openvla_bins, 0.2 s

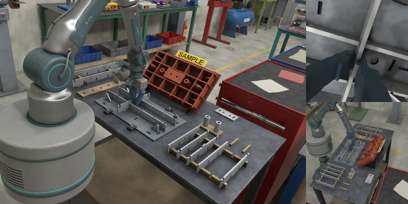R -98 4 1333, -12 87 49, -73 -41 55, 6. Base. Camera 692, 12 -87 -49

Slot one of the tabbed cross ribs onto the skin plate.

127 133 131 128 128 128 0 128 128 128
